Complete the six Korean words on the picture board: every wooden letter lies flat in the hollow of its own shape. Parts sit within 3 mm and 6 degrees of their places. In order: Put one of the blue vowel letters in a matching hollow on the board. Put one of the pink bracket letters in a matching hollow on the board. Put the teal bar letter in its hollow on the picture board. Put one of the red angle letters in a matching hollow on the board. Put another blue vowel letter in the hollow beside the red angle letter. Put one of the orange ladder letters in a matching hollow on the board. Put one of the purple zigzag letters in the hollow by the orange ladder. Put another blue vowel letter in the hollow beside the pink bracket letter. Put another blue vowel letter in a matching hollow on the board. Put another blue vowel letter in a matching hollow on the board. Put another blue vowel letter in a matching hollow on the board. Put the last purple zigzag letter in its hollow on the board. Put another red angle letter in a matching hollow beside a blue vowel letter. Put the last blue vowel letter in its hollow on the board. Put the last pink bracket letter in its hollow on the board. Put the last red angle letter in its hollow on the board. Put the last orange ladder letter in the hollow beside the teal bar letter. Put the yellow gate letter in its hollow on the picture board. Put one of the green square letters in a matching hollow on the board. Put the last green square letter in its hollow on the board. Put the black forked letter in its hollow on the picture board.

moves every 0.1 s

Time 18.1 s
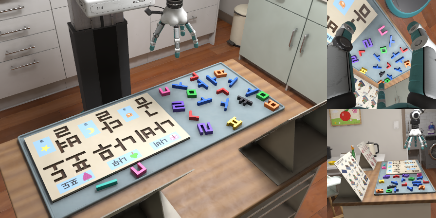C540 R513659539500600500590500544158t500410647i585472647m553573647r447573647l415472647e459531597

R499499500
Ri502499499l498499499
R498499501i510497495l490497495
R498499501i519494490l481494490
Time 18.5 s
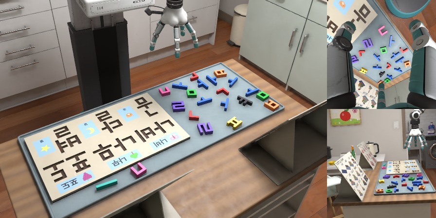C540 R513659539500600500590500544158t500410647i591470644m553573647r447573647l409470644e459531597

Ri518494489l482494489
Ri517495487l483495487
hold
Ri509497492l491497492
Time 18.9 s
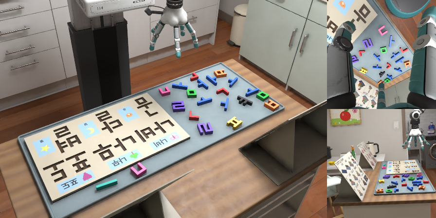C540 R513659539500600500590500544158t500410647i607465634m553573647r447573647l393465634e459531597

hold
Ri504498496l496498496
R499499501500501500500t500504500m498497500r502497500
R500499501500502500500t500507500m496494500r504494500
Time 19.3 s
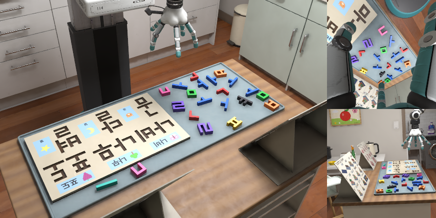C540 R513659539500600500590500543158t500413647i612463630m551571647r449571647l388463630e459531597

R503499503500507500500t500510500m494492500r506492500
R506499505500514500500t500510500m494492500r506492500
R511499507500522499500t500508500m494492500r506492500
R516499510500530499500t500506500m494492500r506492500
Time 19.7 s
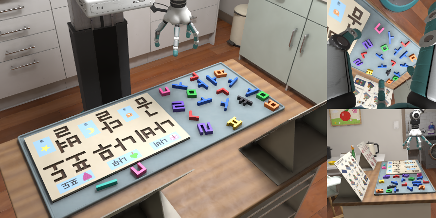C540 R517659542500600500598500518133t500425647i612463629m544560647r456560647l388463629e460531597

R519499512500536500500t500505500m494491500r506491500
R521499513500539500500t500506500m494491500r506491500
R522499513500541500500t500507500m494491500r506491500
R521499513500541500500t500508500m493491500r507491500
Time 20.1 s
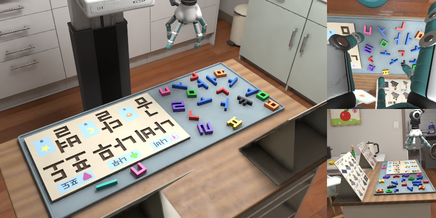C540 R527659547499600500591500459111t500433647i612463629m536549647r464549647l388463629e465533598

R521500514500541500500t500508500m493491500r507491500
R521499513500542499500t500508500m493491500r507491500
R521503513500542499500t500508500m493491500r507491500
R522510513500541500500t500508500m493491500r507491500
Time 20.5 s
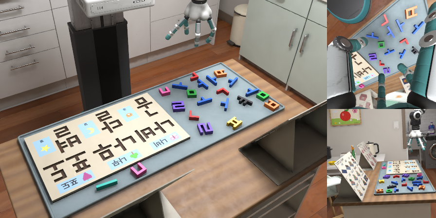C540 R536659552500600500556500417089t500442647i612463629m529540647r471540647l388463629e470535599

R522519513500541500500t500508500m493491500r507491500
R522528513500542499500t500509500m493490500r507490500
R521537514500542499500t500510500m497495500r503495500
R521543514500542499500t500511499m497495499r503495499
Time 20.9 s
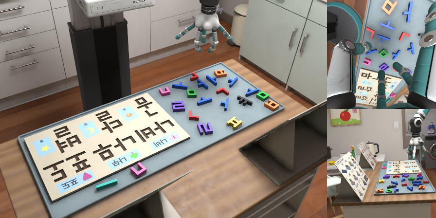C540 R548674558499600500488500401063t500455647i612463629m521529647r479529647l388463629e481542596

R521547513499543499500t500511499m498497499r502497499
R521550513499542500500t500511500
R520550512500540499500t500508497i498501502m494492497r506493497l502501502
R518548511500536499500t500499500i501500500m499499500r501499500l499500500
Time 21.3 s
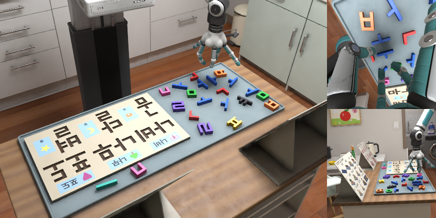C540 R557697563499600500433500426045t500467645i612463630m517524645r483524645l388463630e495555593

R514542509500529499500t500500501
R509535507500520499500t500507499i499500500m498497499r502497499l501500500
R504526504499512499500t500520491i497501503m490487493r509487493l503501503
R501516502499505499500t500500501i501500499m501502501r499502501l499500499
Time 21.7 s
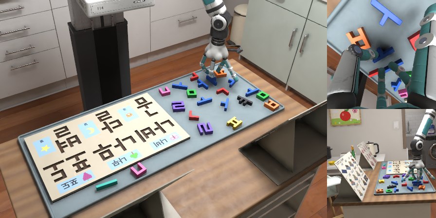C540 R561710565499600500416499446034t500475643i609464632m515520644r485521644l391464632e504567592

R500508501500501499500i504499496r496506503l496499496
Ri504499496r494508504l496499496
hold
Rt500499500i504499496l496499496
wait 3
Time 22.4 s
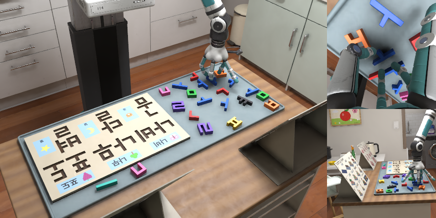C540 R562712566500600500415500447049t500468647i611464631m519526647r481526647l389464631e505569591

R497498501
Rl497499497
hold
hold
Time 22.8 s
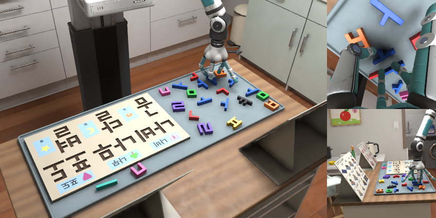C540 R561712566500600500415500447049t500468647i611464631m519526647r481526647l389464631e504568592

R499505500t500502500i502499498m499498500r501498500l498499498
R499510500t500505500m497496500r503496500
R499512500t500505500m497496500r503496500
R500511500t500505500m497496500r503496500
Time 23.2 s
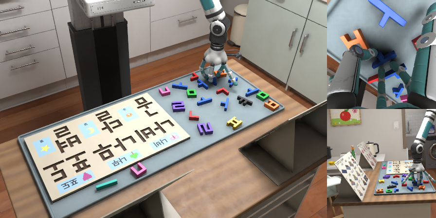C540 R561717566500600500415500447040t500473647i611464631m516523647r484523647l387463629e506571591

R499507500t500505500m497496500r503496500
Rt500505500m497496500r503496500
R499499500t500505500m497496500r503496500
Rt500501500m500499500r501499500
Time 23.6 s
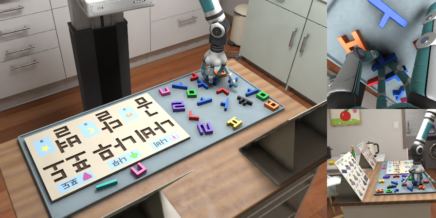C540 R561718565500600500415500447032t500477647i612464630m514520647r486520647l387463629e507573590

Rt500503498i500500499m499498498r501498498l501501501
Ri499500501l502501502
R499495501i499501501m499498499l503501502
R499490501r500498500l502500501
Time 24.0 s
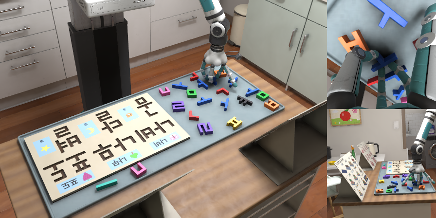C540 R562717566500600500415500447032t500477647i610465632m514520647r486520646l392465633e506572591

R498485501i499500500
R498481500i498500501
R499478500t500502499i497501503m500497499l497499497
R499479500
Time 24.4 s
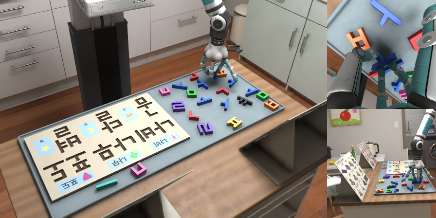C540 R561709566500600500415500447032t500476647i608465634m514520647r486520647l395466636e504567592

R499483501
R499488500i501500499
R499494500
hold
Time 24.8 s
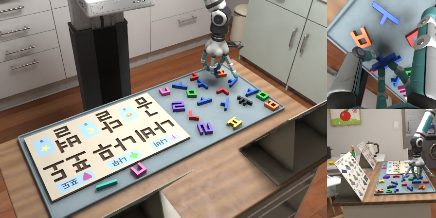C540 R561705566500600500415500447032t500476647i606466635m514519647r486520647l396466637e502564593

hold
B502497500
B506487500
B513474501
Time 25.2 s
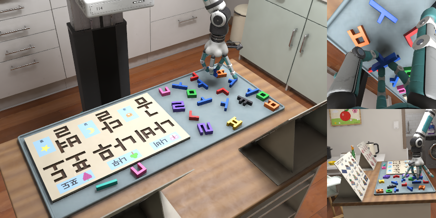C540 R560706563500600500415500447032t500476647i606466636m514519647r486520647l396466637e501564591

B519462501
B523453501
B525449500
B526449500
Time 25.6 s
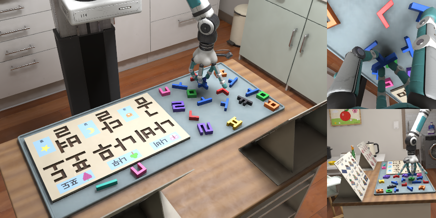C540 R545705544500600500415500447032t500476647i606466636m514519647r486520647l396466637e487564574

B524453501
B520461501
B514472500
B507485500
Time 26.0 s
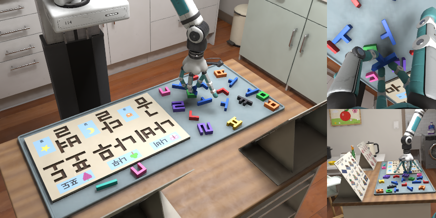C540 R534705530500600500415500447032t500476647i606466636m514519647r486520647l396466637e476564558

hold
hold
R500499501
hold
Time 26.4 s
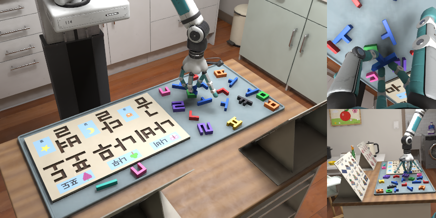C540 R535705531500600500416500446032t500476647i606466636m514519647r486520647l396466637e475564558

hold
hold
hold
hold
R497499499500501500500
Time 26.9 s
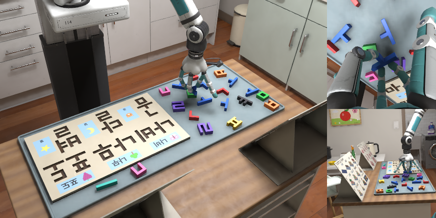C540 R535705531500600500415500447032t500476647i606466636m514519647r486520647l396466637e475564557

R492499495500502500500
R483498487500506500500
R473498479500511500500
R462499469500515500500
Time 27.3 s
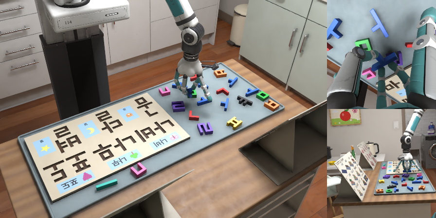C540 R530705527500600500412500452032t500476647i606466636m514519647r486519647l396466637e472562554

R453499462500519500500
R448499459500521500500
R447499458499522500500
R447499458499523500500
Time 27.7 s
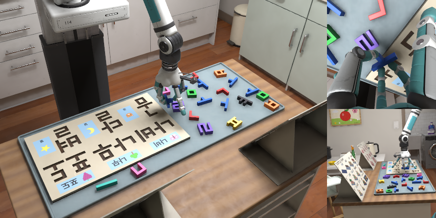C540 R506705508500600500401500484032t500476647i606466636m514519647r486519647l396466637e462558544

R447499458500523500500
R446499457500523501500
R446499457499523501500
R447499457499524500500
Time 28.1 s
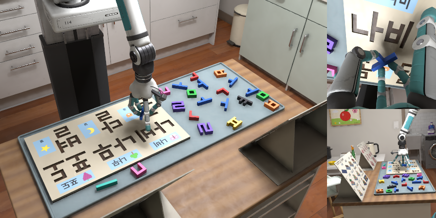C540 R483705489500600500402500520032t500476647i606466636m514519647r486519647l396466637e449557533

R447499457499524500500
R447499457500523501500
R447499457500522501500
R447499457499522501500
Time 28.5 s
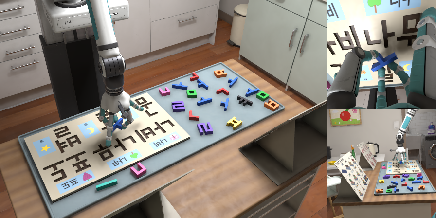C540 R462705473500600501413500549032t500476647i606466636m514519647r486519647l396466637e435559523

R447500458499522500500
R449504459499521500500
R452507461499519501500
R460509468500515501500
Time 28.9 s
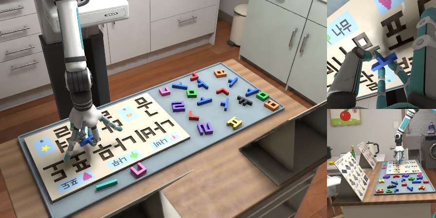C540 R437707452500600500436500577032t500476647i606466636m514519647r486519647l396466637e423565515

R469511476500511500500
R482512486499507500500
R492510493
R498507498499501501500
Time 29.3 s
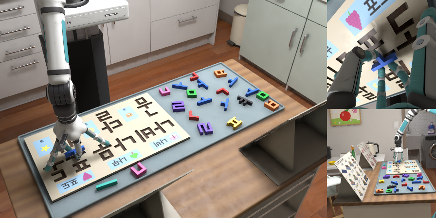C540 R428712445501600500446500584032t500476647i606466636m514519647r486519647l396466637e418571510

R499504500m500499500r500497499
R500502502
hold
R500499501
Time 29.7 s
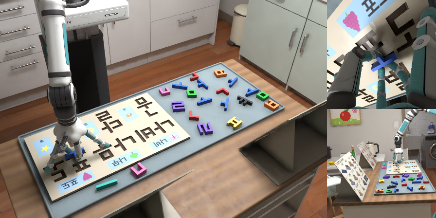C540 R427714445500600500446500584032t500476647i606466636m514520647r486519647l396466637e418572510

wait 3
R500499501
hold
hold
R500499502
R500499503
R500500502
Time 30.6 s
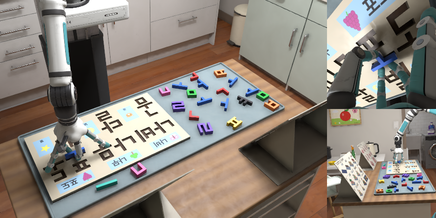C540 R428714445500600500446500584032t500476647i606466636m514520647r486519647l396466637e418572510

R500501501
R500503501
R500505501
R499505501
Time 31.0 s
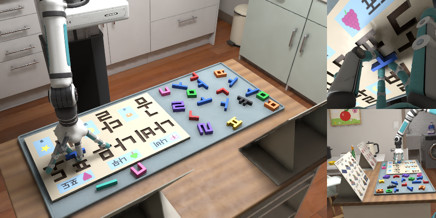C540 R428716446500600500446500584032t500476647i606466636m514520647r486519647l396466637e419573509

R499504501
hold
hold
R500501501t500502499i502499498r500499499l496499497
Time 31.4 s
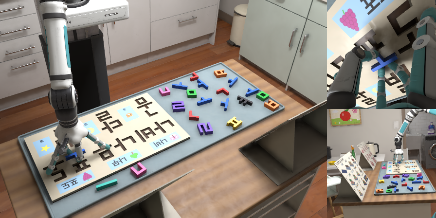C540 R428717446500600500446500584032t500476647i605466636m514520647r486519647l396466637e419574509

Rt500501500i501500499m500499500r500499500l499500499
Rt500499500i501500500m500501500r500501500l501500500
Rm501501500r499501500l501500501
Rt500499500
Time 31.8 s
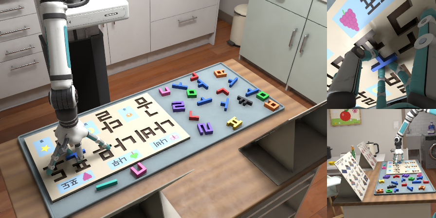C540 R428717446499600500446500584034t500475647i605466636m514520646r486519646l395466636e419574509

Ri501500500m501502500r499502500
R500497501t500497500m503504501r497503501
R500493501t500494500i502499498m505507501r494507501l498499498
R500488500500499500500t500491499i504498496m506508500r494509500l495499496
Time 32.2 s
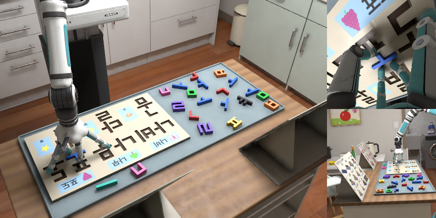C540 R428716446500600500446500584041t500471647i605467636m517523647r483523647l395465636e419573509

R502484500500496500500t500491500i506497494m506508500r494508500l494498495
R511483498500489500500i507497494m504505500l495499495
R521485496500481500500t500497500i507498494r498503500
R533490492500470500500i507498494l497499497
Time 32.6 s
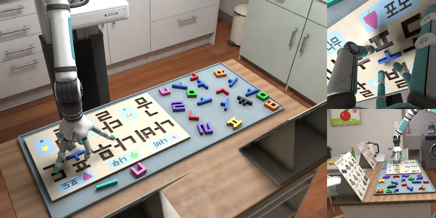C540 R434709444500600500429500570060t500463647i611464631m522531647r478530647l391465633e421570511

R542495491500461500500i503499497
R548498489500456499500l496499496
R550500489500454499500i501499498l496499496
R551501489500453500500i503499497
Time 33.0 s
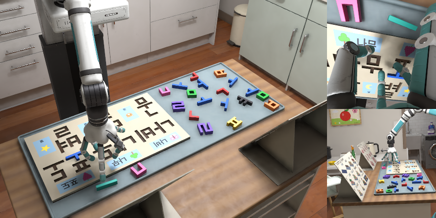C540 R456708438500600500401500510060t500462647i610464632m523531647r478531647l390464632e431576511

R551503489500453500500
R549505489500456499500
R545505490500460499500
R535505492500468499500
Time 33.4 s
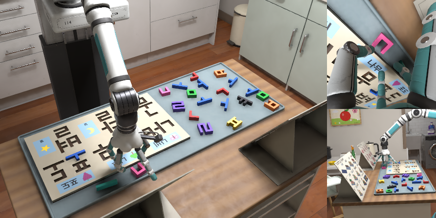C540 R477711433500600500414500448060t500462647i612463630m523531647r478531647l389464631e441588510

R524505495500477499500
R512503497500487499500
R504501499500495500500
R500500500
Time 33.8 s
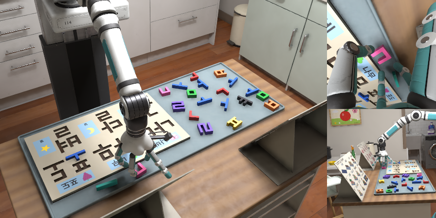C540 R482712432500600501425500434060t500462647i612463630m523531647r478531647l389464631e445595510

hold
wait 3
R498499500
hold
hold
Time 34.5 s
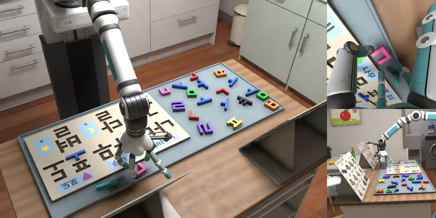C540 R482713432500600501424500435060t500462647i612463630m523531647r478531647l389464631e445596510

hold
R498505501t500504500i501500499m497497500r502497500l498499498
R498510500t500505500m496495500r503496500
R498512500t500505500r503496500
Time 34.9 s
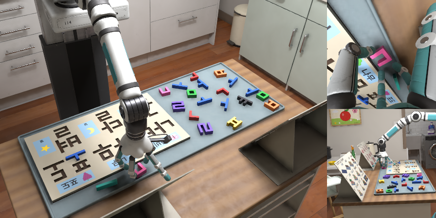C540 R482716432500600501424500435052t500466647i611464631m520528647r479528647l389464631e445598509

R499510500499500499500t500505500m497495500r503496500
R499507501t500505500m497495500r503496500
R499502501t500505500m497495500r503496500
Rt500503500m496495499r503496500
Rt500502499m498498499r501498499
